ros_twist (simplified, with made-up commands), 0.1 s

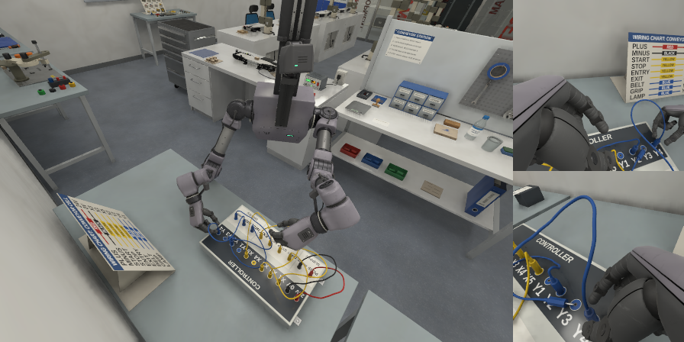R 556 -234 88, -4 69 -73, 98 -12 -17, 10, tips 15 29 124, 22 65 126, 5 43 72, -11 40 64, -27 38 58. L 659 7 284, -48 -49 -73, -79 60 12, 11, tips 15 -28 125, 22 -65 126, 5 -44 74, -11 -40 66, -27 -38 59. Base. Camera 1086 -59 936, -73 -3 -68, -10 99 6

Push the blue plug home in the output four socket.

right_twist: {linear: {x: -0.032, y: -0.056, z: 0.046}, angular: {x: -0.02, y: -0.04, z: 0.04}}
right_gripper: {position: 0.012}
right_thumb: {thumb_x: 0.000, thumb_y: 0.000, thumb_z: 0.000}
right_index: {index_x: -0.002, index_y: -0.016, index_z: -0.003}
right_middle: {middle_x: 0.000, middle_y: 0.000, middle_z: 0.000}
right_ring: {ring_x: 0.000, ring_y: 0.000, ring_z: 0.000}
right_little: {little_x: 0.000, little_y: 0.000, little_z: 0.000}
left_twist: {linear: {x: 0.000, y: 0.000, z: 0.000}, angular: {x: 0.00, y: 0.00, z: 0.00}}
left_gripper: {position: 0.011}
left_thumb: {thumb_x: 0.000, thumb_y: 0.000, thumb_z: 0.000}
left_index: {index_x: 0.000, index_y: 0.000, index_z: 0.000}
left_middle: {middle_x: 0.000, middle_y: 0.000, middle_z: 0.000}
left_ring: {ring_x: 0.000, ring_y: 0.000, ring_z: 0.000}
left_little: {little_x: 0.000, little_y: 0.000, little_z: 0.000}
cmd_vel: {linear: {x: 0.000, y: 0.000}, angular: {z: 0.00}}
